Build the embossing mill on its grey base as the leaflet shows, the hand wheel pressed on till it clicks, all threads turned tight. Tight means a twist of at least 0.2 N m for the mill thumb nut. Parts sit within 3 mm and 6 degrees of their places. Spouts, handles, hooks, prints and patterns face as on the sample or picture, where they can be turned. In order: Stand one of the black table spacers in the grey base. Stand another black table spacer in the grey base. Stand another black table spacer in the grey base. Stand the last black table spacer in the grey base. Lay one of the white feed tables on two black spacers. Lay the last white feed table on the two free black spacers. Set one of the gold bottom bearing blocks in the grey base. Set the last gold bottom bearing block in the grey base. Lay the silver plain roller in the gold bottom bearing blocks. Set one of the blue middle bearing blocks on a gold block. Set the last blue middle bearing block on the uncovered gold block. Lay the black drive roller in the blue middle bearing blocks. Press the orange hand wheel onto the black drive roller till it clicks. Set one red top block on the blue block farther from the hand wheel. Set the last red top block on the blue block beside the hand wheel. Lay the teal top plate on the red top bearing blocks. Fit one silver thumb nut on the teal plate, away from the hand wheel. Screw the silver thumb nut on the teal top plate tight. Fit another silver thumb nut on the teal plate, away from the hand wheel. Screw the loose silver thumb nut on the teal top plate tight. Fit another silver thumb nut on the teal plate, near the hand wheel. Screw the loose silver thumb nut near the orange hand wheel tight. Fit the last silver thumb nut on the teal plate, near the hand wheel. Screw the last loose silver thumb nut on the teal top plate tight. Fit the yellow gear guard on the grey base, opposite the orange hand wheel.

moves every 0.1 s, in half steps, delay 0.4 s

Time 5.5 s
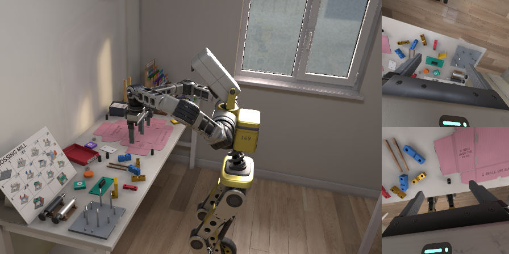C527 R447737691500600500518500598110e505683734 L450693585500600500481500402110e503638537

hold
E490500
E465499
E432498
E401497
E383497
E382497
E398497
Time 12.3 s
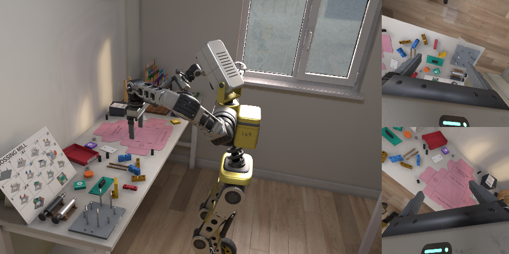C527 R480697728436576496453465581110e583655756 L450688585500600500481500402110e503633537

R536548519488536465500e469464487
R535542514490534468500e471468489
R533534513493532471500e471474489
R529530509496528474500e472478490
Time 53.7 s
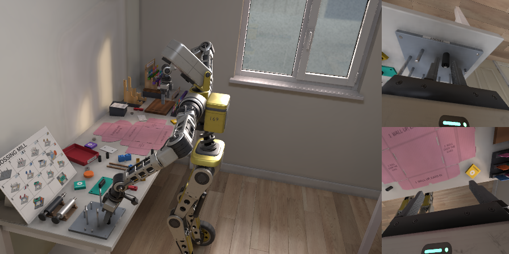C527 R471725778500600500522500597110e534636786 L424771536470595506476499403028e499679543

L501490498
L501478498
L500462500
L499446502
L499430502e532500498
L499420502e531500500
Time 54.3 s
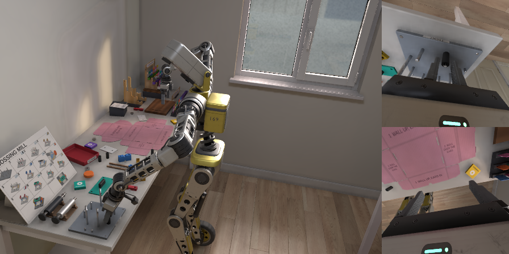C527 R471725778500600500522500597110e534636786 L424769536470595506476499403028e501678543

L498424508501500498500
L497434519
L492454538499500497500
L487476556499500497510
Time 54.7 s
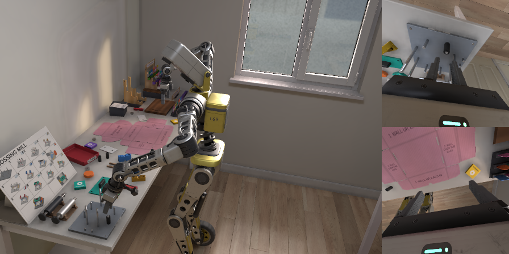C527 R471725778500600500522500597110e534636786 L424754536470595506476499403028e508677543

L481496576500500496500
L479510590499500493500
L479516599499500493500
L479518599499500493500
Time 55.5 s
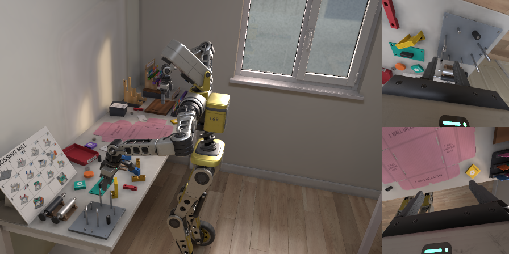C527 R471725778500600500522500597110e534636786 L419746563476597505476499403038e502676543

L479516597499500493500
L479516597499500493500
L477518598498500495500e416514540
L477518598498500495500e416512549
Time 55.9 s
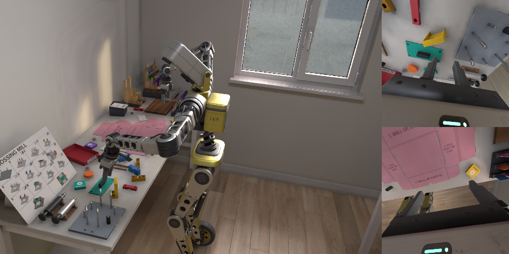C527 R471725778500600500522500597110e534636786 L413750587481598504476499403038e483681547

L477514598498500495500e424518553
L479516597501500494500e425520563
L479518597501500494500
L479518597498500495500
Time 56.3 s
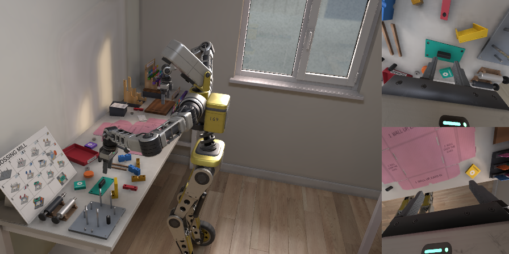C527 R471725778500600500522500597110e534636786 L408754609486599503476499403038e464685556

L479516599498500495500
L479516599499500493500
L479516597499500493500
L479516599500500496500
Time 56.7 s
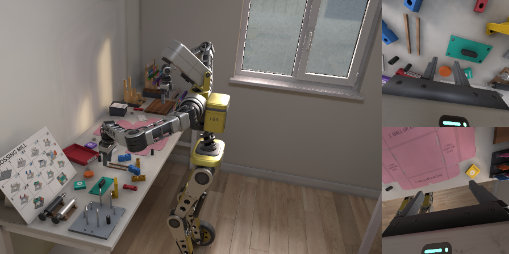C527 R471725778500600500522500597110e534636786 L404757628490599502476500403038e452688567

L479516599500500496500
L480516596500500496500e473510601
L481514585500500496500e482506592
L484512571499502497500e490506580
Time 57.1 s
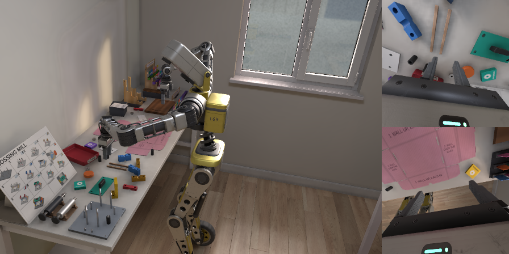C527 R471725778500600500522500597110e534636786 L399761653496600501476500403038e438694591

L491508549499502497500
L493504530
L495502513
hold
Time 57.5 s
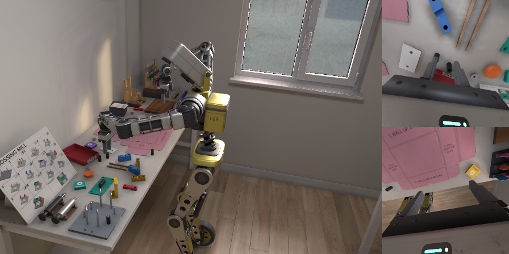C527 R471725778500600500522500597110e534636786 L395765672500600500476500403038e433696612

L500500500
hold
hold
hold
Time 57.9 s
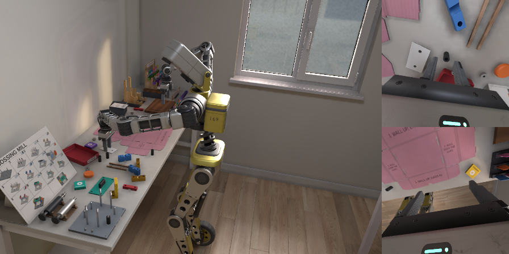C527 R471725778500600500522500597110e534636786 L394765676500600500476500403038e433697617

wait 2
L498504499
L497510496
L497518496
L497526496
L498530499
L498530499
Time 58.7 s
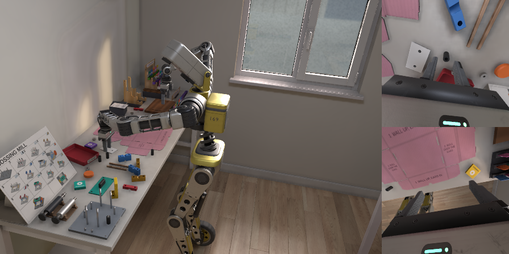C527 R471725778500600500522500597110e534636786 L394766676500600500476500403038e433697617

L500524500
L500516500
L500508500
hold
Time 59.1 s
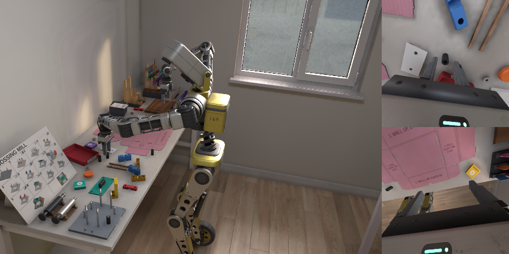C527 R471725778500600500522500597110e534636786 L393772675500600500476500403038e434700619

hold
L500500500500498500470
hold
hold
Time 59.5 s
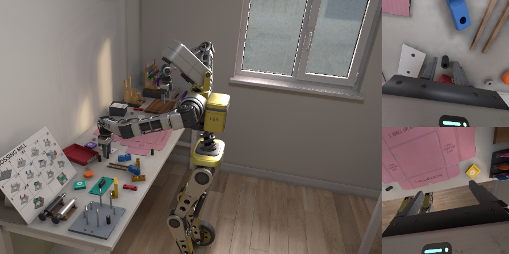C527 R471725778500600500522500597110e534636786 L393775675500600500476500403038e435701619

hold
hold
hold
L500490500
L501478498
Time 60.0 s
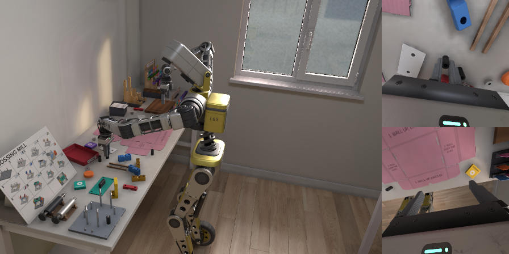C527 R471725778500600500522500597110e534636786 L393775675500600500477500403016e435701619

L500464491
L499456479500502500500
L501456458500504500500
L501464436500504500500e501476431
L503476416500504500500e507478420
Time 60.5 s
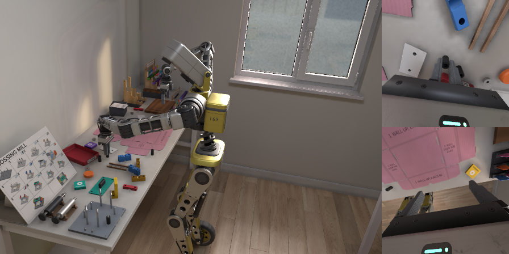C527 R471725778500600500522500597110e534636786 L393770674500600500476500403016e434699617

L504488401499506497500e517486414
L502492395499506497500e524490413
L503492394500506500500e527488417
L503492394500506500500e532486420
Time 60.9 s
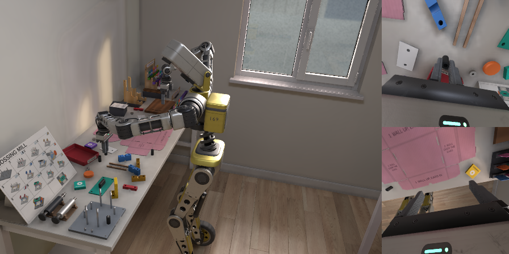C527 R471725778500600500522500597110e534636786 L393762661499600500474500404016e434694603

L503492394500506500500
L504494396498506499500
L504494396498506499500
L503492394500506500500
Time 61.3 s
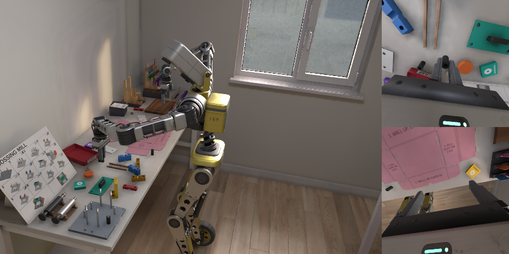C527 R471725778500600500522500597110e534636786 L394761640500600500469500405016e439693588

L503492394500506500500
L503492394500506500500
L503492394500506500500e542484458
L503492394498506499500e538484465
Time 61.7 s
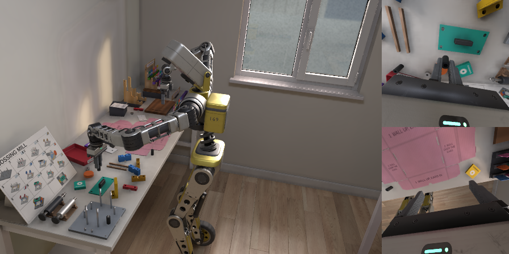C527 R471725778500600500522500597110e534636786 L395759614500600500464500407016e450690569

L502492395498506499500e535488471
L504492396500506500500e533492474
L503492394499506502500e530492477
L503494394e527492482
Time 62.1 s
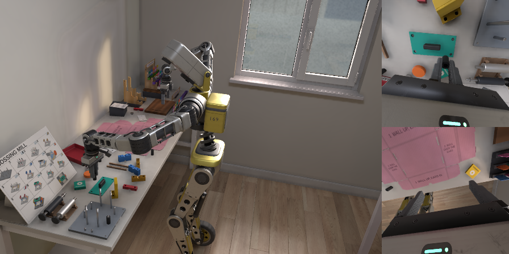C527 R471725778500600500522500597110e534636786 L395757590500600500460500408016e459687560

L504492396500506500500
L502496400498506499500
L502502409498506499500
L502508427
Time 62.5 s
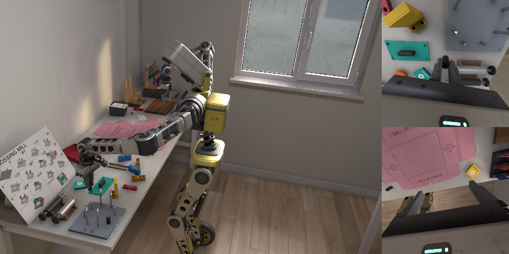C527 R471725778500600500522500597110e534636786 L396755567500600500456500410016e466685555

L501514449499502502500
L500516473499502502500
L501514489
L501510498
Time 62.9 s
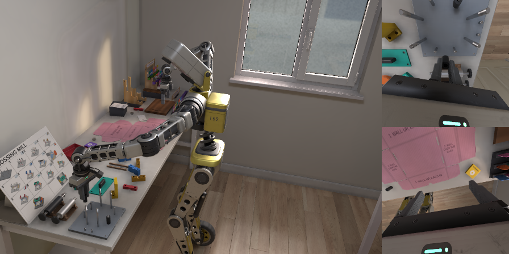C527 R471725778500600500522500597110e534635786 L397755548501600500453500412016e467685554

hold
hold
hold
hold
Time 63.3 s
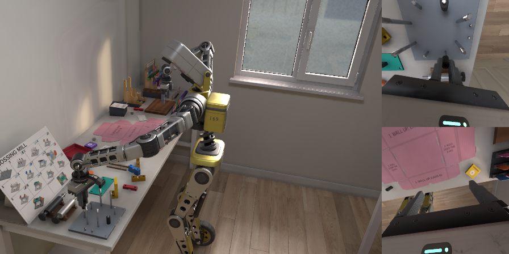C527 R471725778500600500522500597110e534635787 L397759543500600500452500412016e466687555

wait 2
L498504499
L498508499
L500512500
L500512500
L500512500
L500512500501500498500
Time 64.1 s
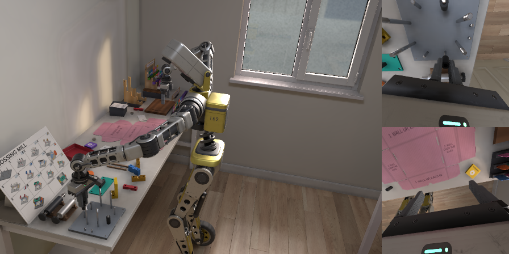C527 R471725778500600500522500597110e534635786 L397760543500600500452500412016e466687555

hold
hold
hold
L500506500
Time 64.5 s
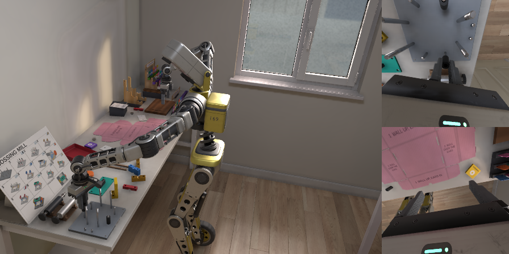C527 R471725778500600500522500597110e534635786 L397762543500600500452500412016e465688556

L501516498
L502526501501500503500
L503532499
L501530498
L500526500
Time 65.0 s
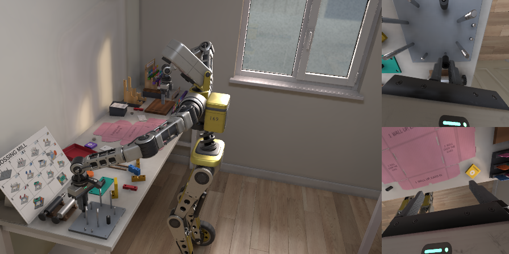C527 R471725778500600500522500597110e534635786 L397763543501600500452500412016e465688556

L500516500
L500508500
L500504500
hold
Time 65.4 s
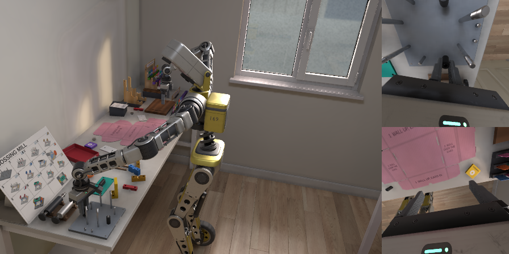C527 R471725778500600500522500597110e534635786 L397770543499600500452500412016e464691557

hold
L500500500500500500512
hold
hold
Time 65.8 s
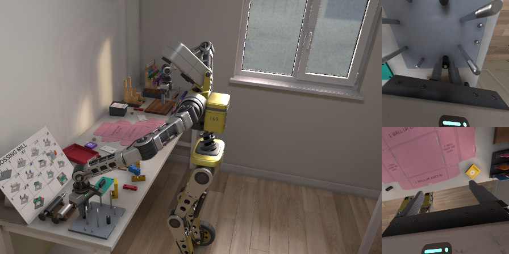C527 R471725778500600500522500597110e534635786 L397772543499600500452500412016e463692558

hold
hold
hold
L500490500
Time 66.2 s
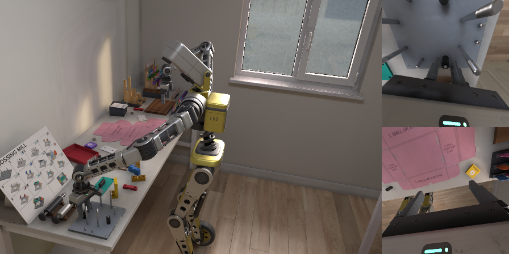C527 R471725778500600500522500597110e534635786 L397772543500600500452500412028e463692558

L500478500
L501466507
L499460520500498500500
L496462538
L493472557500496500510e500482496
L491484579500494500500
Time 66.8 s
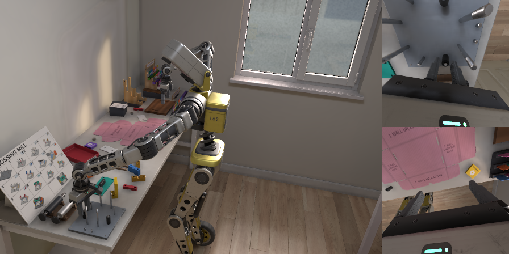C527 R471725778500600500522500597110e534635786 L397767544499600500452500412028e465690556

L490496594500494500500
L488502602500494500500
L487504604500494500500
L489504605501494498500
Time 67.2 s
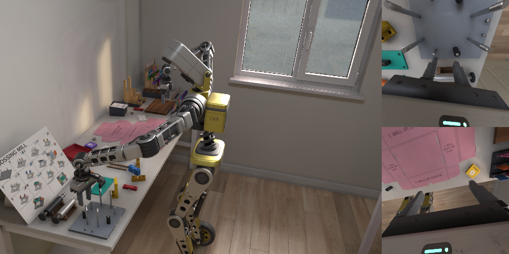C527 R471725778500600500522500597110e534636786 L396761556499600500455500411038e466687555

L490506603501494498500
L490506603500494500500e464504531
L490504603500494500500
L490502603500494500500
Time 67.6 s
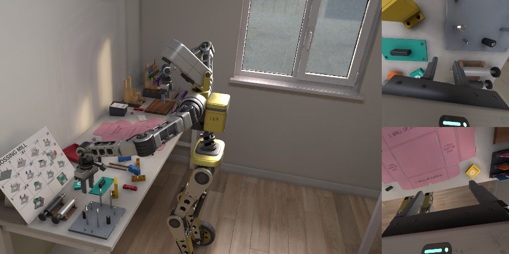C527 R471725778500600500522500597110e534636786 L393762579499600500459499409038e460688559

L490504603502494501500
L490504603503494499500
L488504602501494498500
L488504602500494500500e459506562
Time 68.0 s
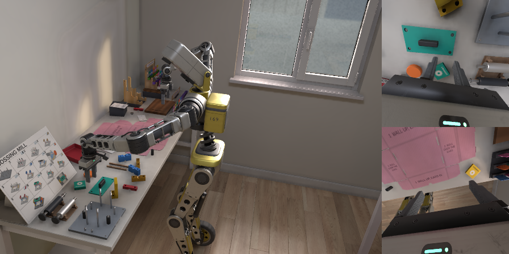C527 R471725778500600500522500597110e534636786 L391763602499600499463499407038e452690567

L490504603500494500500e461504568
L488504602500494500500e465506572
L488504602500494500500
L490504603500494500500
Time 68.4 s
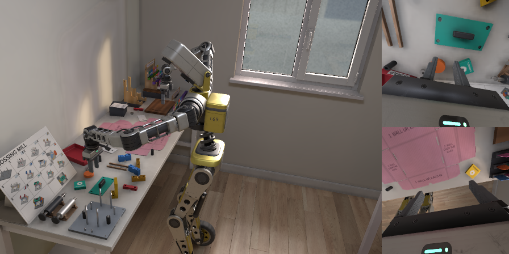C527 R471725778500600500522500597110e534636786 L389764624500600500468500405038e443692580

L491504601500494500500
L490502589502496501500
L491502574502496501500
L494502551
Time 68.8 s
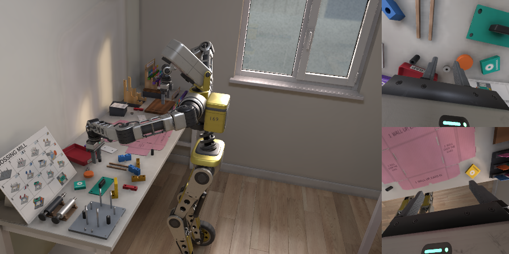C527 R471725778500600500522500597110e534636786 L386764647500600500473500404038e436694597

L497502532
hold
L500500504
L500500500500498500500
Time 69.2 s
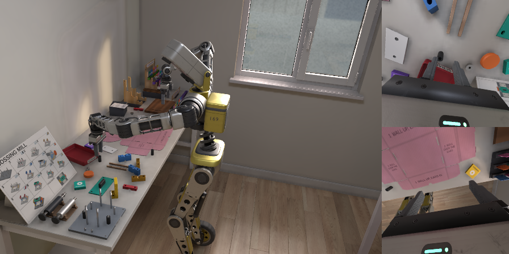C527 R471725778500600500522500597110e534636786 L385765664500600500476500403038e433696613

hold
hold
hold
hold
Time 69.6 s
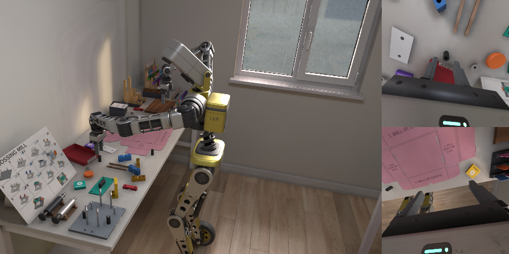C527 R471725778500600500522500597110e534636786 L384765666500600500476500403038e433696614

hold
L498504499
L499510497
L499520497500502500500
L499526497
L501530498
L501530498e502508505
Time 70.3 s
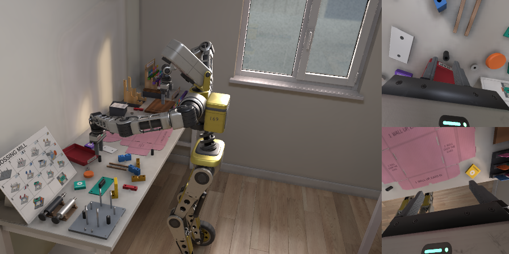C527 R471725778500600500522500597110e534636786 L384766665500600500476500403038e433697615

L500524500
L498514499
L500508500
hold
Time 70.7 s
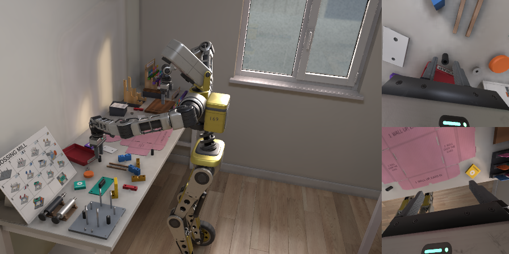C527 R471725778500600500522500597110e534636786 L384773665500600500475500403038e434699616

L500500500
L500500500499500502470
hold
L500500500500500500500
